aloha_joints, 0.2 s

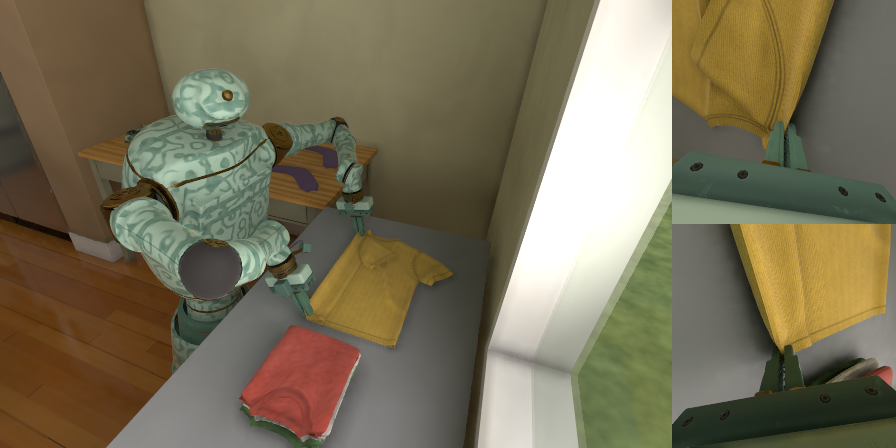R joints 113 20 -119 135 -154 91 0, 414 -71 24, 42 3 -91, 90 8 42, 4. L joints 65 82 -68 142 90 -93 4, 381 319 23, 21 1 -98, -98 -7 -21, 4. Torso joints 206. Base. Camera 800 -646 710, -40 75 -53, 88 47 0
[1.138, 1.436, -1.191, 2.477, 1.576, -1.631, 0.065, 0.03, 1.975, 0.356, -2.070, 2.348, -2.681, 1.594, 0.008, 0.04, 0.206, 0.000, 0.000, 0.000]

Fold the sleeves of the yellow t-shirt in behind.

[1.140, 1.441, -1.190, 2.477, 1.589, -1.629, 0.059, 0.17, 1.976, 0.354, -2.070, 2.354, -2.682, 1.599, 0.012, 0.13, 0.206, 0.000, 0.000, 0.000]
